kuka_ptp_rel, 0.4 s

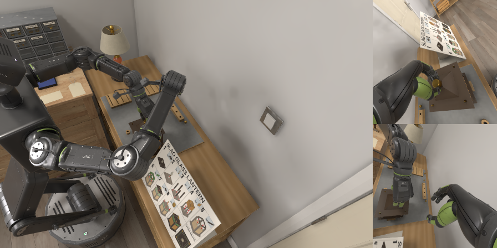R joints 121 55 -99 82 -61 74 160, 523 -262 432, 0 1 -100, 65 76 1, 41, tips 15 19 124, 24 75 126, 6 75 125, -10 41 66, -22 39 59. L joints 90 2 -87 76 97 -59 -14, 453 -164 241, 0 5 -100, -7 100 5, 17, tips 15 -31 124, 24 -63 125, 6 -63 125, -10 -41 58, -21 -38 54. Torso joints 429. Base. Camera 101 -791 1130, 44 43 -78, 77 -64 8

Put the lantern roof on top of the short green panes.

R: GRIP(41.4)
L: PTP_REL {A1 -0.12, A2 -0.04, A3 -0.03, A4 -0.15, A5 -0.04, A6 0.05, A7 -0.13}
L: GRIP(24.4)
L: SET_thumb({thumb_x -2.3, thumb_y 29.4, thumb_z 8.7})
L: SET_index({index_x 2.1, index_y -15.3, index_z 3.8})
L: SET_middle({middle_x 0.6, middle_y -15.8, middle_z 4.3})
